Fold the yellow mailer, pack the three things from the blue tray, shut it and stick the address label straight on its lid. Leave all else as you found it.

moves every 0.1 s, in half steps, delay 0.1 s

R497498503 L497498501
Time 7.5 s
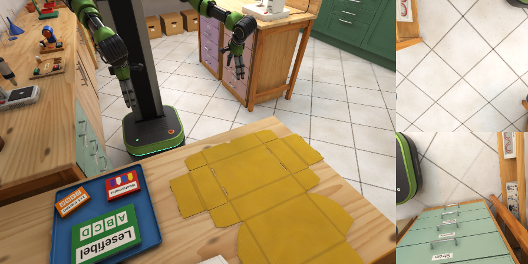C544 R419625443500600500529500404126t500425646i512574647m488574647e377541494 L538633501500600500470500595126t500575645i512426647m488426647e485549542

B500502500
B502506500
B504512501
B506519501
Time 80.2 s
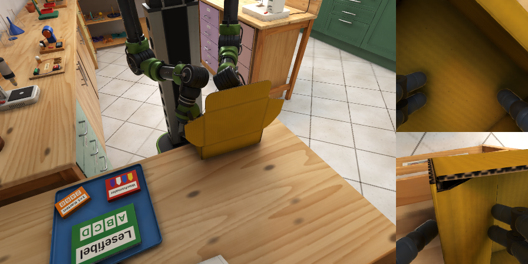C544 R491648400527596490591478535047t500470645i512536646m488532646e432602472 L532653405498600500581501441070t500544645i512457647m488457646e530601500

R494510499493502510500i500495500 Lt500504501
R494508499494502508500t500503500i500495500
R494506498494502508500t500504500i500495500m500496500
R494506498495502507500m500496500
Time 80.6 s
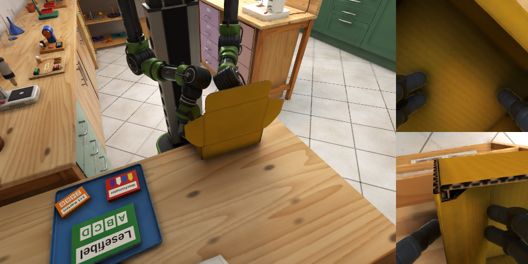C544 R490650400522597487592484535039t500474645i512532646m488528646e432602473 L532653405498600500581501441070t500544645i512457647m488457646e530601500

R496504498497502507500t500503500i500496500m500495500
Rt500504499i500495499m500494499
R498502499t500505499i500494499m500494499
Rt500505499i500493499m500493499
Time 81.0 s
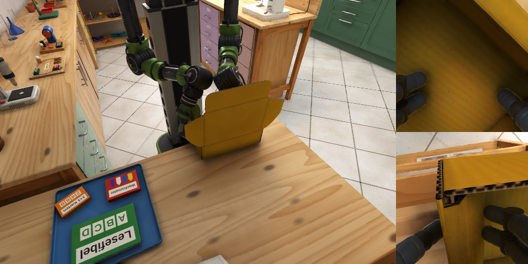C544 R489650400519597485593487535032t500478644i512528646m488525646e432602472 L532653405498600500581501441070t500544645i512457647m488457646e530601500

R500500500t500505499m500493499 L500500500500500500500
Rt500506499i500494499m500492499 Lt500505501
Rt500508498i500494499m500492498
Rt500509498i500494499m500492498
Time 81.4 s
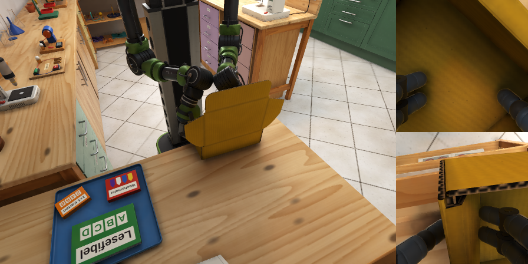C544 R489650400518597485593488534025t500481644i512523646m488521646e432602472 L532653404499600500581500441072t500546646i512457647m488457646e530601500

Rt500509497i500493498m500491497 Lt500502500
Rt500510497i500492498m500490497 L501502503t500500499
Rt500511496i500491498m500489497 L501506503505500504500t500499500
R498498504m500489497 L502514505508498508500t500498500
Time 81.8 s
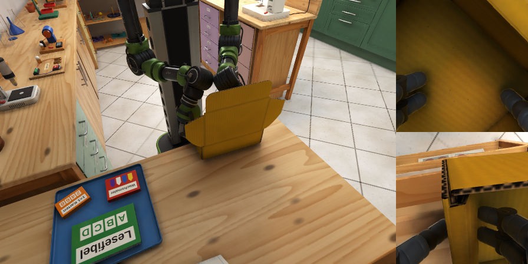C544 R489650400518597485593488534022t500482644i512522646m488520646e432602472 L532653404499600500581501441074t500548646i512457647m488457646e530601500

R497498503497500501500t500513496i500491498m500488497 L502516505508498508500i500503500m500503500
Rt500514495i500491497 Lt500490500i500508500m500508500
R496498500500500500500i500489497m500487496 Lt500483499i500513499m500512500
R496498500502498494500t500515494i500487496m500485495 Lt500497500i500497500m500497500
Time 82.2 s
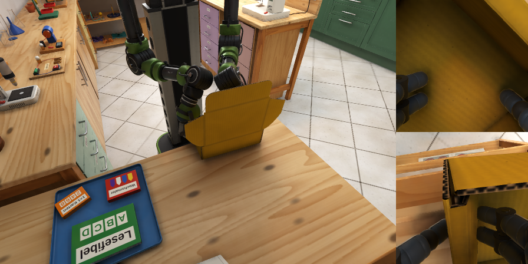C544 R488650400518597484593488535021t500483644i512522646m488520646e431602473 L532653404498600501581503442068t500546645i512461647m488462646e530601499

R494498499506496485500 L499516508506500507500i500493500
R492498499507496479500t500516493i500486496m500484494
R490496498509494473500 Lt500498501
R488496497508494471500t500516493i500484495m500482493 Li500499500
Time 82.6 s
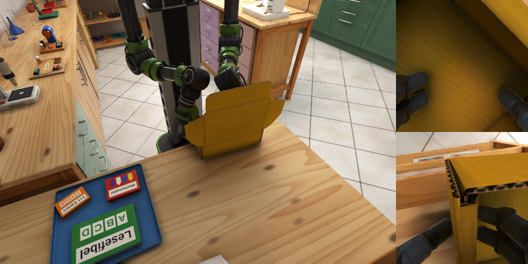C544 R488650400526596487591480536019t500485643i512522646m488520647e430602475 L532653404497600501581502442071t500545645i512458647m488458646e530601499

R488496497508494471500
R490496498508494471500t500516493i500482493m500479492
R492496499509494469500 Lt500497502
R492496499511492470500t500515493i500483493m500480491
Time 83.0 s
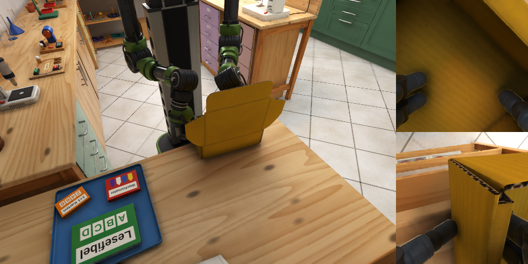C544 R487650399541591493586464537011t500489642i512518646m488516646e427602478 L532653404497600501581503442071t500545645i512457647m488457646e530601499

R493496497510492472500t500515493m500481492
R493498497509494473500t500515493i500488496m500483493 Lt500496501
R492498499508496475500t500516493i500486495m500482492
R494498499508496477500i500485494m500481491 L499518508
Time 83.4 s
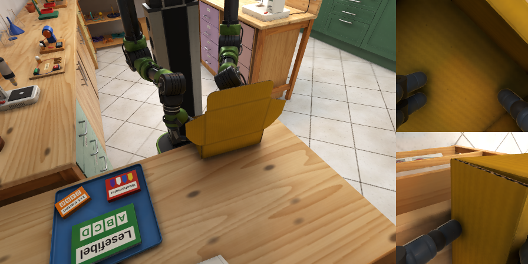C544 R486650399554584500578450538005t500492641i512514645m488513646e427602480 L532652404497600501581502442070t500545646i512457647m488457646e530601499

R494496499506496481500t500517491m500480490
R496494500503496484500
Rt500520490i500484493m500479489
hold
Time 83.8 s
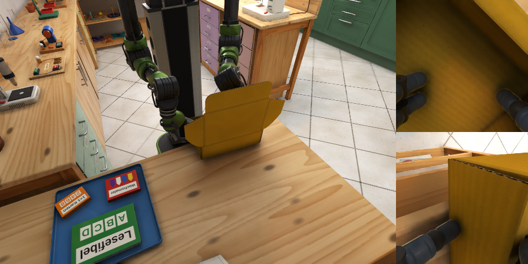C544 R486651399559580502574444537006t500490642i512514645m488512646e427602481 L532652404497600501581502441069t500543645i512457647m488457646e530601499

Rt500521489i500483492
Rm500478488 Lt500499501
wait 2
R499492502498500499500t500514494i500489496m500485493
R499492502496502509500t500503499i500497499m500496499 L499512508
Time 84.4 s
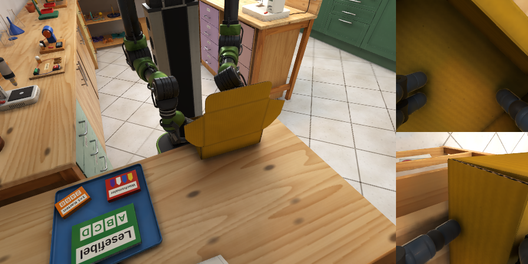C544 R486651399559581502575445537006t500490642i512514644m488512646e427602481 L532653404497600500581502441069t500543646i512457647m488457646e530601499

R501492503492504518500t500499500i500501500m500501500 L492482508507494509500
R502492501490506524500t500498500i500502500m500502500 L485450504506486516500t500499501
R504494502489508526500 L473436493506466527500
R505496504490508528500 L461436479503448538500t500501499
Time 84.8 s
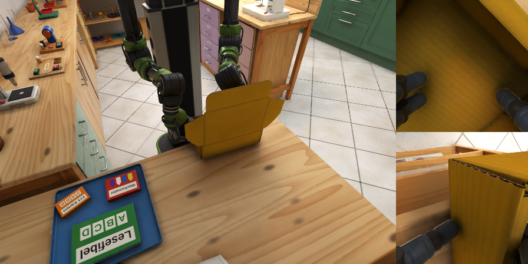C544 R486650399548588496582457537010t500488642i512516645m488515646e427602480 L530647404491600502584509447068t500543646i512457647m488457646e530600497

R505498504489508530500 L453452471503434545500
R505498504489508530500i500498500 L451460468503428549500
R504498502492506523500 L451464468502426551500
L449466467502426551500
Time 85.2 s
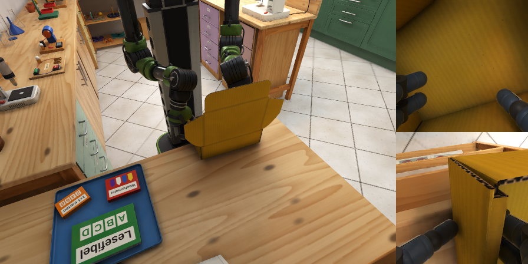C544 R486650399533594490589472535010t500488642i512515645m488515646e428602477 L522640399466594495593532481070t500544645i512457647m488457646e531598490

L444468468501428548500
L436474466502432546500
L427488467500448535500
L424504470501466524500
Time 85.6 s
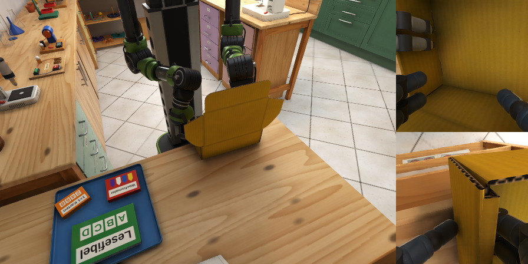C544 R486650399531594489590475535010t500488642i512514645m488515646e428602476 L512636393449583479582555515070t500544645i512457647m488457646e531597487

L430518476
L444526483
L463528491
L482530497
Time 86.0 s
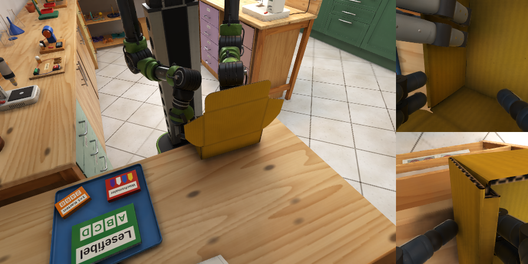C544 R486650399531594489590474535010t500488642i512514645m488515646e428602476 L502640389446580475578559521070t500544645i512457647m488457646e529596484

L493528501
L499528502
L501522503
hold
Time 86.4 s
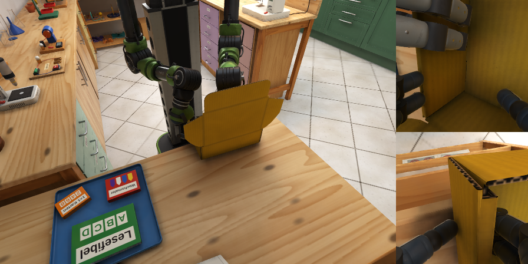C544 R486650399531594489590474535010t500488642i512514645m488515646e428602476 L501643389445580475577560520074t500544645i512452646m488454646e529596484

Li500506501m500503501
Li500508501m500505501
Li500509501m500506501
Li500511501m500507501
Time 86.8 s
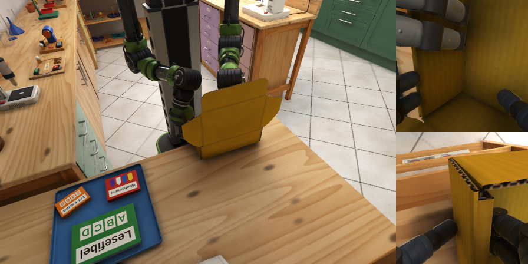C544 R486650399531594489590474535010t500487642i512514645m488515646e428602476 L501643389444579475577561520075t500544645i512451646m488453646e529597485

Li500512501m500508501
Li500513501m500509500
R498500504 Li500513501
Li500514501m500509500
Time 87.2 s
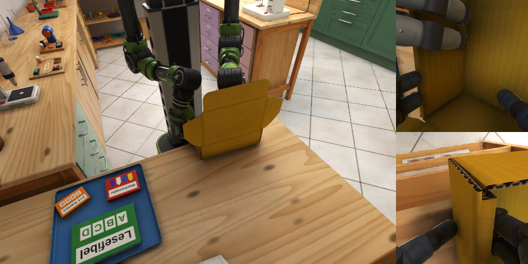C544 R486650399531594489590474535010t500487642i512514645m488515646e428602476 L501643389444579474577561520073t500544645i512453646m488455646e529597485

hold
R499500502 Li500514501m500509501
Rt500501499 Li500515501
Lm500509500
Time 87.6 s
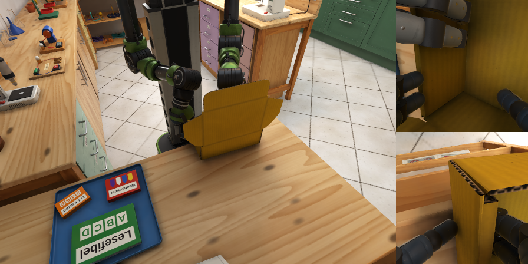C544 R486650399531594489590474535010t500488642i512514645m488515646e428602476 L501643389444579474577561520072t500544645i512454646m488456647e529597485

Li500515501m500509500
Rt500501500 Li500515501m500509500
Li500516500m500510500
Li500516500
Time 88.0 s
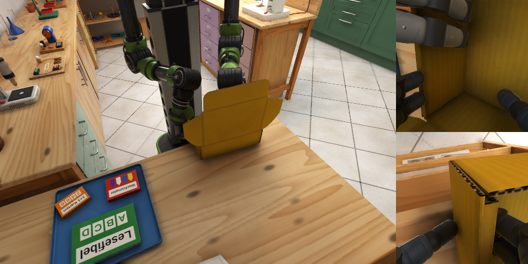C544 R486650399531594489590474535010t500488642i512514645m488515646e428602476 L501642389444579474576561520071t500544645i512455647m488456647e529597484

R499498502499500502500t500492504i500499502m500496501 L509494510i500516500
R501498503497502507500t500491504 L525460517i500516500
R502498501495502513500i500497501m500495500 L548428531
R501496503493504517500t500501500i500499499m500497498 L570408545i500512499m500502500
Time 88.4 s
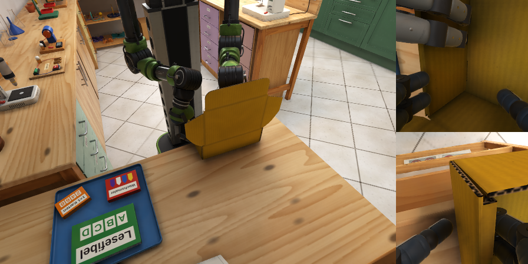C544 R486650399528595488591477535016t500480645i512514647m488512647e428602476 L504638390445580475577560521061t500544645i512467647m488464647e530597486

R503496503495504517500t500509497i500495497m500495497 L587414557499504493500i500494500m500494500
R502496505495504517500t500514495i500492496m500492496 L600436567499510487500i500488500m500493500
R503496503495504517500t500512496m500492497 L609458570497516481500m500494500
R501496503495504517500t500508497m500492497 L615478573498522475500i500493500
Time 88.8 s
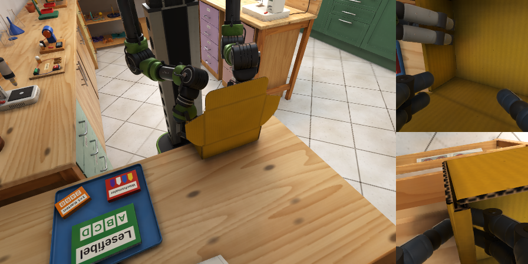C544 R486649400519597484593487534005t500487643i512509644m488510645e430602474 L519627400449582476581556517067t500544645i512460647m488459647e533599492

R495498496496504516500m500491497 L619488573497524472500
R487498484496500509500i500495499 L619494573497526471500
R473498467498496506500 L618496574497526471500
R459498448499492502500t500508497 L618496574495528470500
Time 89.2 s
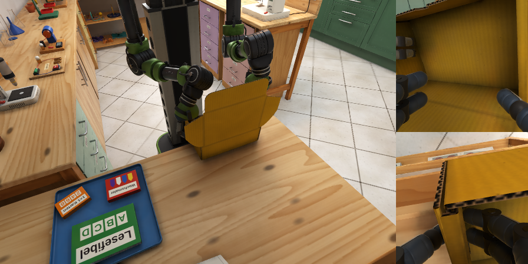C544 R485649397512598482594494533005t500486644i512508644m488509645e432602472 L538625411458589481590543505070t500544645i512457647m488458647e535601500

R448498432500490500500 L618498574495528470500
R441498420500488500500 L619498573495526470500
R438498415499486502500 L619498573495526470500
R435498413497486501500 L619498573495526470500
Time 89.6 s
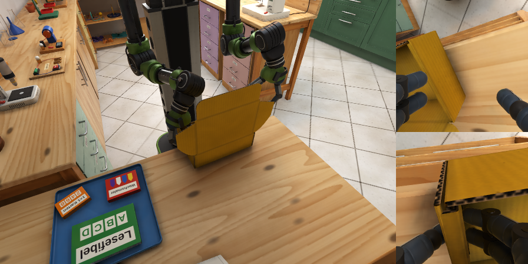C544 R476649385514598484592494539005t500486644i512508645m488509645e433602470 L557625422470594484595529490070t500544645i512457647m488457647e535602509

R435498413497486501500 L618498574496526468500
R433498413497486501500 L616498574496526468500
R439498418497488501500 L616496574496526468500
R447500430499490502500 L616496574494526469500
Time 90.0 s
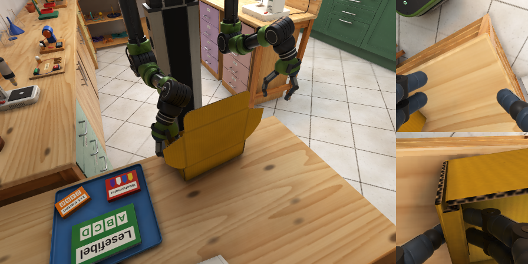C544 R466649371515598484588494546005t500486644i512508645m488509645e435602465 L576625434483597485596513475070t500544645i512457647m488457647e532602517

R457500443499492502500 L598498561496520474500
R465500455500492500500 L564498543
R474498465498494499500 L531498520498506490500
R483500480
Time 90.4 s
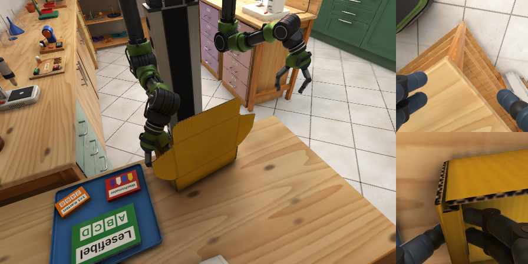C544 R460649363515598485586494550005t500486644i512508645m488509645e436601461 L589625442492598484594502466070t500544645i512457647m488457647e530602521

L501500503
hold
hold
hold
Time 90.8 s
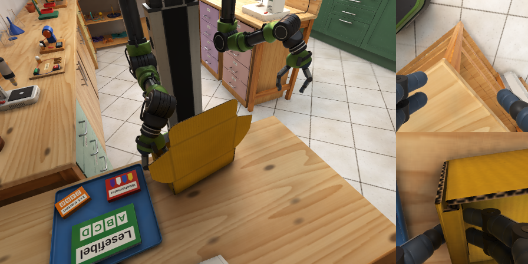C544 R459649362516598485586494551005t500486644i512508645m488509645e436601460 L589625442493598484594501466070t500544645i512457647m488457647e529602521

Rt500505499i500497499m500496499
Rt500501500i500499500m500499500
Rt500499500i500502500m500501500
Rt500497500i500503500m500503500
Rt500496500i500504500m500504500
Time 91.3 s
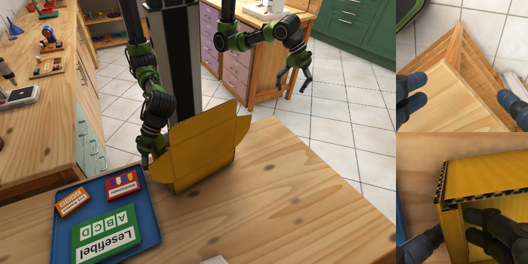C544 R459649362516598485586494551008t500484645i512509645m488510646e436601460 L589625442493598484594501466070t500544645i512457647m488457647e529602521

Rt500491500i500511501m500512500
Rt500491500i500512501m500513500
Rt500494500i500511501
Rt500497501m500505501
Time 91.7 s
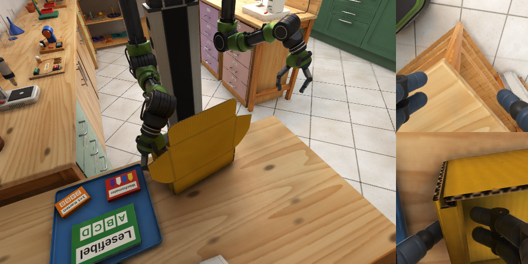C544 R459649362516598484586494551028t500476645i512520646m488521646e436601460 L589625442493598484594501466070t500544645i512457647m488457647e529602521

Rm500502501
hold
Rm500501500
R497478501
R496442500
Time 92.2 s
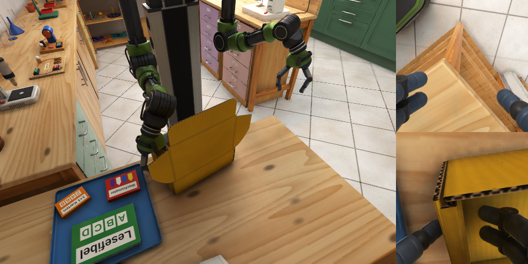C544 R459649362516598485586494551034t500474646i512524646m488525647e436601460 L589625442493598484594501466070t500544645i512457647m488457647e529602521

R494412498
R495398496503498499500
R491418485513494490500
R485454470527488477500
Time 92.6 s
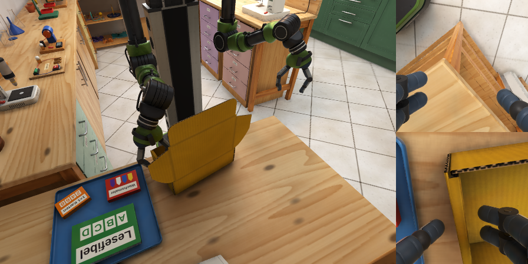C544 R458637361516598485586494551034t500474646i512524646m488525647e437601457 L589625442493598484594501466070t500544645i512457647m488457647e529602521

R481488459536484472500
R482514460540486473500
R487524470533488484500
R491528485521494492500
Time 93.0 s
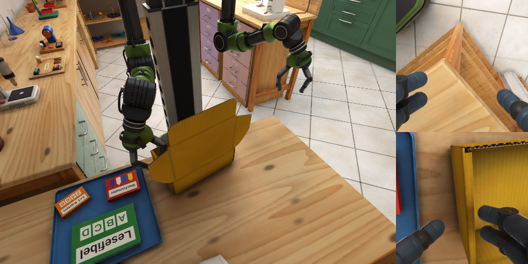C544 R456635355529595505579473554034t500474646i512524646m488525647e437597443 L589625442493598484594501466070t500544645i512457647m488457647e529602521

R495528496
R499526502
R500526504i500499501
R500526504
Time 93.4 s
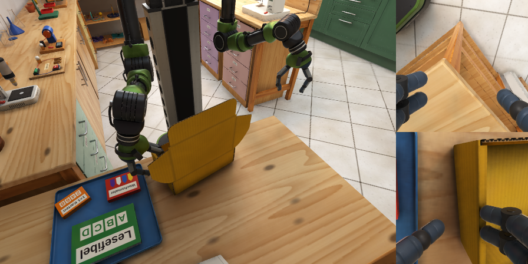C544 R456637354532594512577467554035t500474646i512527645m488526647e437596440 L589625442493598484594501466070t500544645i512457647m488457647e529602521

Rm500499500
Ri500497502
Ri500496503
R500522504498500504500
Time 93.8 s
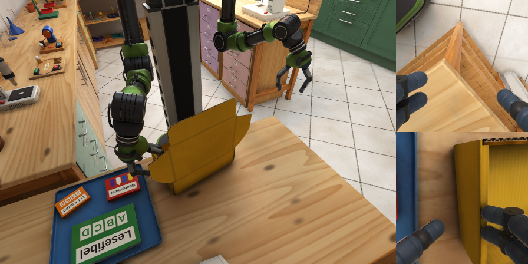C544 R456638354533594513577466554036t500474646i512528645m488526646e437596439 L589625442493598484594501466070t500544645i512457647m488457647e529602521

Ri500495503m500498500
Rm500497500
R502516505t500495500i500500503m500503500
R501478509489500500500t500486500i500510503m500513500
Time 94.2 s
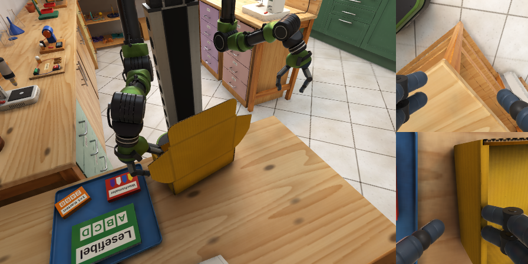C544 R455637354533594514577465554037t500474646i512528646m488527647e437596439 L589625442493598484594501466070t500544645i512457647m488457647e529602521

R496438516481494498500t500479500i500522502m500525499
R484416543472478510500t500474500i500535500m500530499
R469416574467458525500t500473500i500530498m500528500
R457434601466442538500t500474500i500526498m500525500 L499498506500500500500
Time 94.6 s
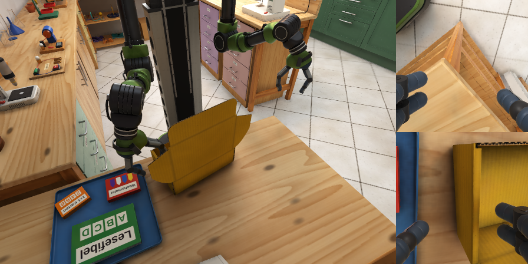C544 R454629357531595507574472561087t500449646i512554649m488553647e436599447 L589625441493599484594501466070t500544645i512457647m488457647e529602521

R454448607469438543500t500482500m500513501
R464464578477454534500t500489499i500508499m500509499
R479480545
hold
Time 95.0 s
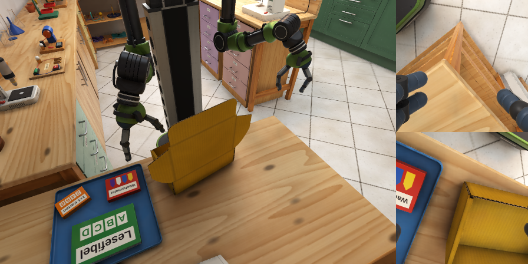C544 R448622371510599497556497583126t500426646i512574647m488572647e433602464 L589625442493598484594501466070t500544645i512457647m488457647e529602521

Rm500501500 L498500499
hold
hold
hold
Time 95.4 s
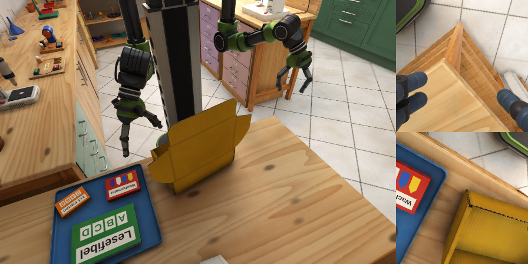C544 R447621372508600496554499584126t500425646i512574647m488574646e433602465 L589625442493599484594501466070t500544645i512457647m488457647e529602521

hold
hold
R499500502
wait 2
R498494504 L499494502
R498482504e500482500 L499480502e501482498
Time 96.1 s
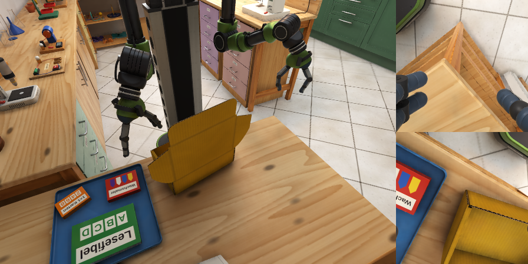C544 R447621372508600496554499584126t500425645i512574647m488574647e433602465 L589625442493599484594501466070t500544645i512457647m488457647e529602521

R499462502e501464498 L499462502e501464498
R499444502e502448496 L499444502e502448496
R499434502e502444494 L499434502e503444497
R499434502e502444494 L499434502e504444495
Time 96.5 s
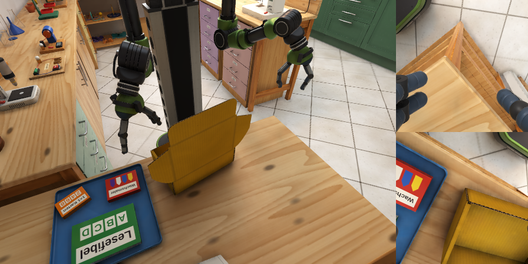C544 R447615372508600496554499584126t500425645i512574647m488574647e433596465 L589619442493599484594501466070t500544645i512457647m488457647e530596521

R499440502e502444496 L499440502e502444496
R499454502e498444504 L499456502e498444504
L499474502
hold
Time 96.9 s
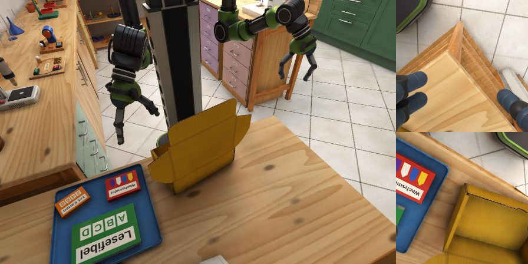C544 R447606372508600496554499584126t500425645i512574647m488574647e433587465 L589610442493599484594501466070t500544645i512457647m488457647e529587521

hold
hold
hold
B500496500
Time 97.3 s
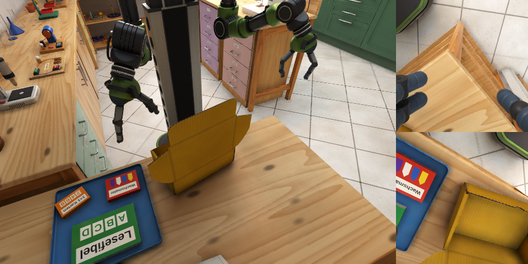C544 R447606372508600496554499584126t500425645i512574647m488574647e433586466 L589609442493599484594501466070t500544645i512457647m488457647e529587521

B501486500
B502474500
B502462499
B502451499
